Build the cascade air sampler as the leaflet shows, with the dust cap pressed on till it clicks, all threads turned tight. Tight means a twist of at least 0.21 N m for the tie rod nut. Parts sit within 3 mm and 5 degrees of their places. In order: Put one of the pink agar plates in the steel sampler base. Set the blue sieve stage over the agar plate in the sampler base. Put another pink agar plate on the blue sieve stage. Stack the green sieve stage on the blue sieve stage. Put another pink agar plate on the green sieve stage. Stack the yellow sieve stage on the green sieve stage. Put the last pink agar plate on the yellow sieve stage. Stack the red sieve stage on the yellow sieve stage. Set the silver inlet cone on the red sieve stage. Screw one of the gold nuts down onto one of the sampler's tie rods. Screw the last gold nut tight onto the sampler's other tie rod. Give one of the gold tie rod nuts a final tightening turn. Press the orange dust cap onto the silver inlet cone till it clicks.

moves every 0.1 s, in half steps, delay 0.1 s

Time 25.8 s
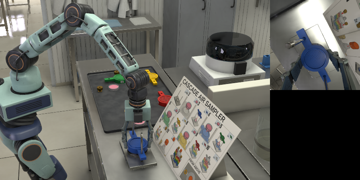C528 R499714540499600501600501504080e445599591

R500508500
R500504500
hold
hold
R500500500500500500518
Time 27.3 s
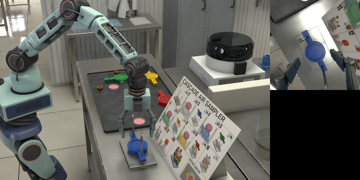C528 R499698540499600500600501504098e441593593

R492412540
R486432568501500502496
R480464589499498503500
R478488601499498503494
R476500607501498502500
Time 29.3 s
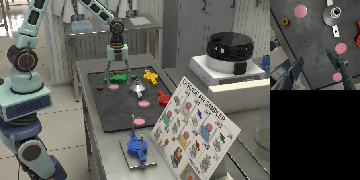C528 R478696643500600499599500511078e410570634

R480524600
R478526601502498499500
R477526600502496499500
R480532596
R484544582
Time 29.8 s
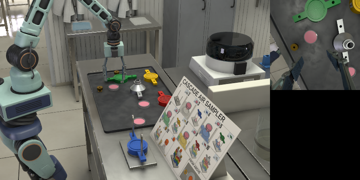C528 R472703671500600500599500513078e411574645

R487552563502498499500
R492548533
R497536513
R499518503
hold
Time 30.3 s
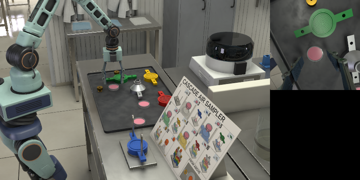C528 R469715683500600500599500514078e415581655

hold
hold
R503512501
R501524502
R501524502
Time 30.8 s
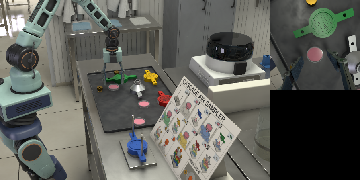C528 R470717683500600500599500514078e416582656

R501518502
R503510501
hold
hold
hold
R498500501500500500475
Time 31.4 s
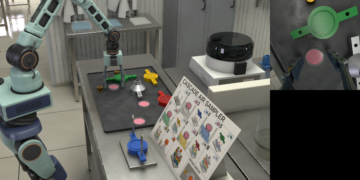C528 R470720684500600500599500514078e418584657

hold
R500500500
hold
hold
hold
R500490500
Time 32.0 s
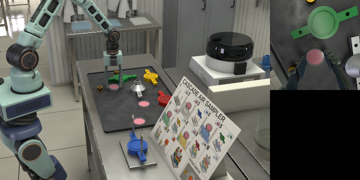C528 R470720684500600500599500514055e418584657

R499472498
R502448490
R505428479
R508428455
R516442426498498501500
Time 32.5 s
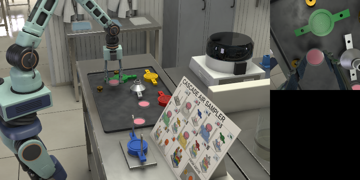C528 R470709681500600500599500514055e413578653

R520460409
R521470401500498500500
R522474399500498500500
R522476399500498500500
R523476396498498501500
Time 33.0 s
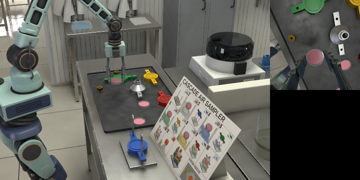C528 R475698657500600500599500516055e410571639

R520476400498498501500
R523476400500498500500
R521476397500498500500
R524474398498498501500
R524474398498498501500
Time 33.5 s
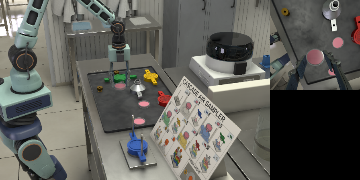C528 R481691628500600501598500518055e410569628

R522476399499498498500
R521476397499496498500
R523474396
R522478399
R521480397498498501500
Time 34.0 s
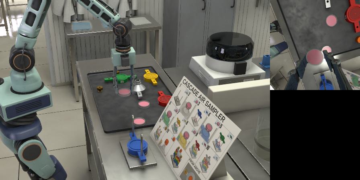C528 R487684600500600500598500521055e414569620

R522484394
R524488398500498500500
R525490395
R524494393499498498500
R522498394
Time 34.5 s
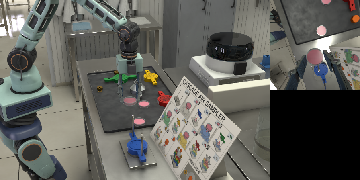C528 R493680571499600501598501522055e423574610

R523506396499498498500
R522518399
R518542417
R512574444
R508588471
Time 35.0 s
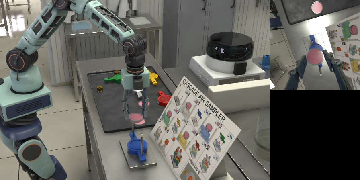C528 R498684543500600501597500524055e435585597

R503584489
R500568500
R499548503
R501526502
hold
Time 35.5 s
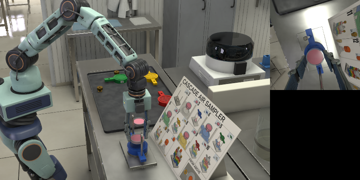C528 R499704540500600500597500524055e441594592

hold
hold
R498502501
R498506501
R500508500
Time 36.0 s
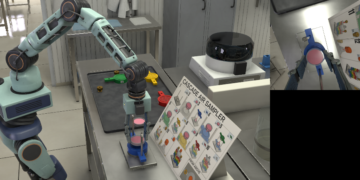C528 R499705540500600500597500524055e442594592

R500510500
R500508500
R500508500
R500508500
R500508500
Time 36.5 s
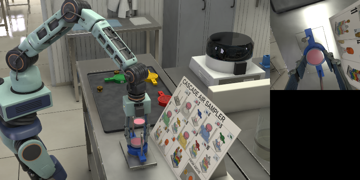C528 R499708540500600500597500524055e442595592

R500506500
hold
hold
hold
R500500500500500500514
hold
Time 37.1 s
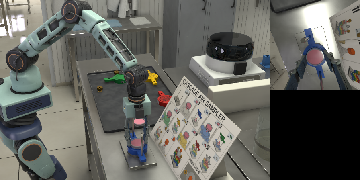C528 R499709540500600500597500524055e443595592

hold
hold
R500490500
R500474500
R500450500
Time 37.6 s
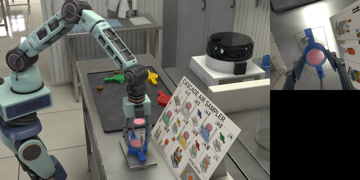C528 R499708540500600500597500524069e442595592

R500426500
R498412510
R497408524501498502500
R495420547501494502503
R491444574500488500500
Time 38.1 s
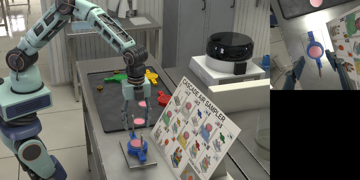C528 R499688542500600500597500524069e436587596

R486472595500484500507
R486490604501482502500
R486500604501482502503
R487504601501484502500
R486504604500484500504
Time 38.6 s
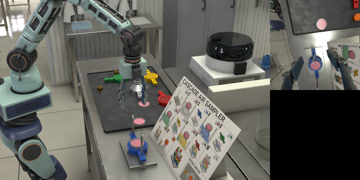C528 R496680567500600500593500538080e425576608

R486506604500482500500
R486510604501482502503
R488512603501484502500
R487514606501484502504e480490522
R487514601500484500500
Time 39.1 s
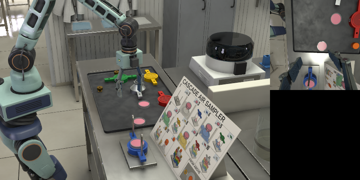C528 R492683596500600500585500552087e418571618

R486516599502484499503
R487518601502482499500
R486516604501482502504
R487516601501484502500
R487518601500484500503
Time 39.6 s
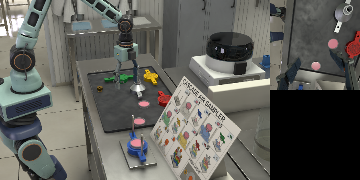C528 R489687624500600499576500565098e414570625

R487516601502484499500
R485516602502482499500
R487516601500482500503
R488518603501484502500
R486518604503484501500
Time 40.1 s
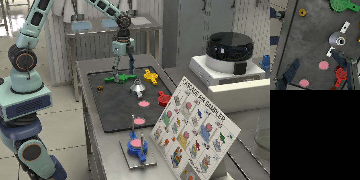C528 R485692653500600499564500577104e415572634

R487516601502482499500
R486518604502482499500
R486520604500484500500
R487524601500484500500
R489528600502482499500
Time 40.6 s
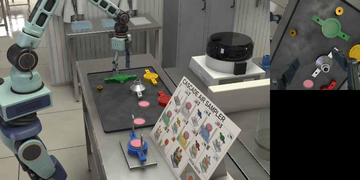C528 R482697681500600499551501586104e418578646

R488536594502484499500
R489546580502486499500
R491560561502488499500
R496560536502492499500
R499548516
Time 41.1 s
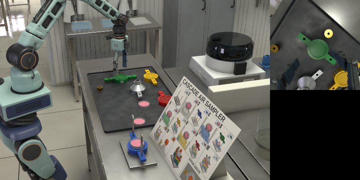C528 R478709705500600499538501592104e422589660

R500530504502498499500
hold
hold
hold
hold
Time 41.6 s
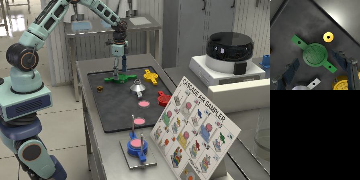C528 R478716707500600500536500593104e424592662

R500512500
R499524503500498500500
R497526504
R499520503
R498512501
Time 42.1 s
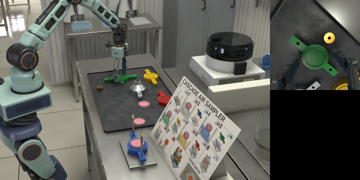C528 R478720707500600500535500594104e426594664

hold
hold
hold
R500500500500500500464
hold
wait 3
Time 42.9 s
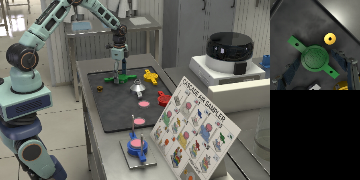C528 R478721708500600500535500594104e426595664

hold
hold
hold
R500496500
R500480500
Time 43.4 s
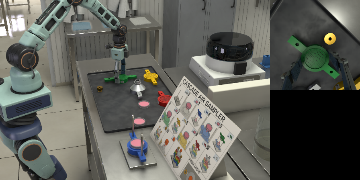C528 R478721708500600500535500594080e426595664

R502460499
R502436495500504500500
R502418486500508500500
R503416462500516500500
R506430436500524500500
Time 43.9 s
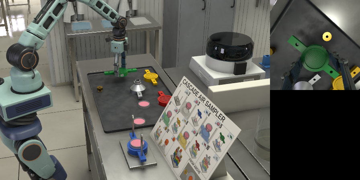C528 R478708706500600500538500592080e422588660

R508450415501528502500
R511466402499526503500
R510476398498526501500
R510482398498528501500
R510482396498528501500
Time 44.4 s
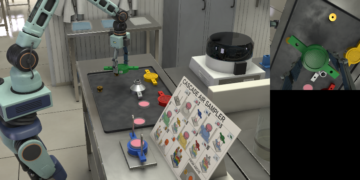C528 R480695683500600501560499580080e416577647

R511482395498526501500
R510482398498526501500
R510484396498526501500
R511482395500526500500
R511482395500528500500
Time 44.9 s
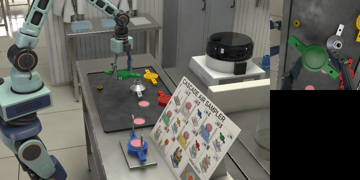C528 R483691654500600500578500562080e413571636

R509484399498528501500
R511484400497526499500
R512482397497526499500
R510482396500526500500
R510482398500528500500
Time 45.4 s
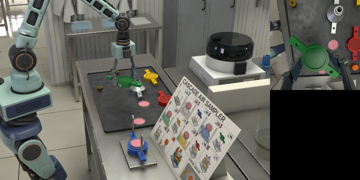C528 R486686625500600500592500540080e411569627

R510482398498528501500
R510484396498526501500
R510488398499526498500
R511490395497528499500
R511490395498526501500
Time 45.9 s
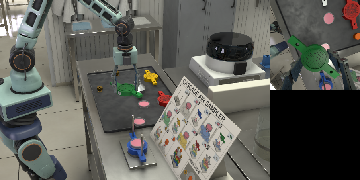C528 R488682597500600501599500515080e415570620

R512494397500526500500
R510496393499528498500e530518462
R510498396499526498500
R510498398497526499500
R510498398498526501500
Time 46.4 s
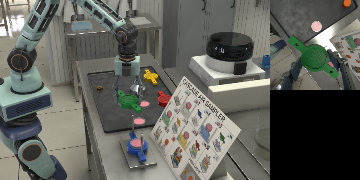C528 R491681567500600501599500489080e423575611

R512500397500526500500
R510504410499522498500
R505506427497518499500
R505510453497512499500
R504512473
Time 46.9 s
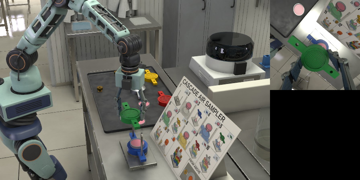C528 R493681542499600500595501467080e433583599

R501506488
hold
hold
hold
R513502504501500497500
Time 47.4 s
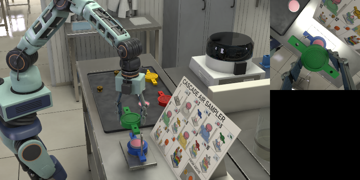C528 R494683538500600500594500466080e435585598

R526506507500500496500
R526510507498500496500
R521510505498500496500
R511506503
R503502501
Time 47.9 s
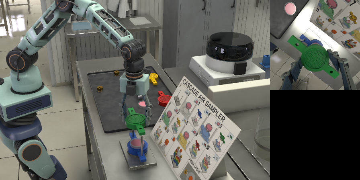C528 R499685540503600499594497466080e436587598

hold
hold
R500500500
R500504500
R500508500
R497510499
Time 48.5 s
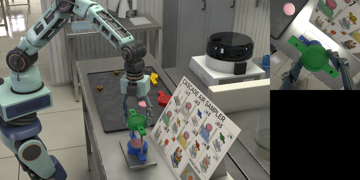C528 R499686540503600499594497466080e437587598

R497510499
R500508500
R500510500
R500510500
R498510501
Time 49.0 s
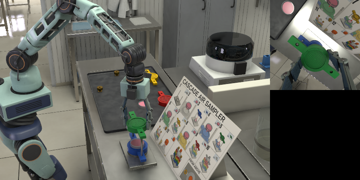C528 R499690540503600499594497466080e438588597

R498510501
R500510500502500504500
R500510500
R502510499502500504500
R500510500500500504500
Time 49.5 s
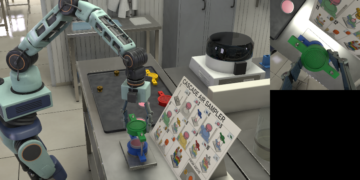C528 R499693540501600500594499466080e439590597

R502510499500500504500
R500510500
R500510500
R500508500
R500510500
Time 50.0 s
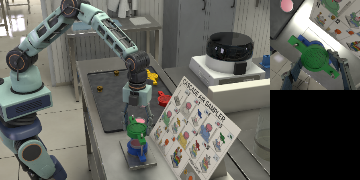C528 R499696540499600500594501466080e441592596

R500510500
R500510500
R500510500
R498510501
R498510501
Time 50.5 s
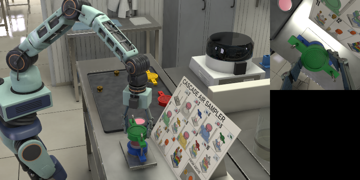C528 R499699539499600500594501466080e442593596

R500510500
R500510500
R500508500
R500508500
R500510500
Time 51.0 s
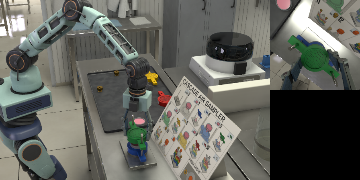C528 R499702540499600500594501466080e443595595

R500510500
R500510500
R500508500
R500510500
R500510500
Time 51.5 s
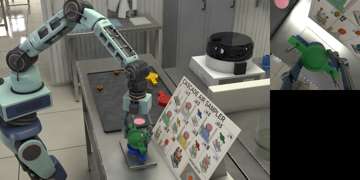C528 R499705540499600500594501466080e444596595

R500510500
R500508500
R500510500
R500510500
R500510500
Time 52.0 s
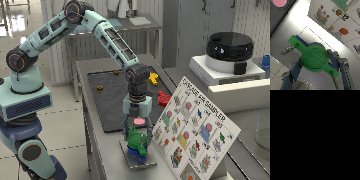C528 R499708540499600500594501466080e445597595

R500508500
R500508500
hold
R500498500
hold
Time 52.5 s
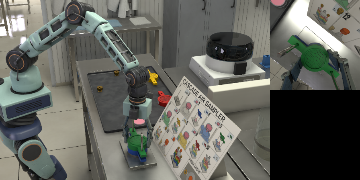C528 R499710539499600500594501466080e445598594

hold
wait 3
R498500501500500500518
hold
hold
hold
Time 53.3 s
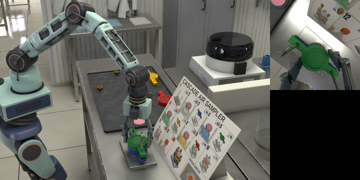C528 R499710540499600500594501466090e445598594

hold
R499488498
R499468498
R500442500
R501420502
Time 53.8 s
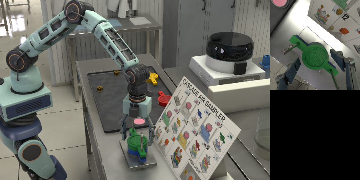C528 R499707539499600500594501466098e444597595

R501408511
R502404526500498500495
R503420555500494500500
R503448584501490502491
R504476604501488502500
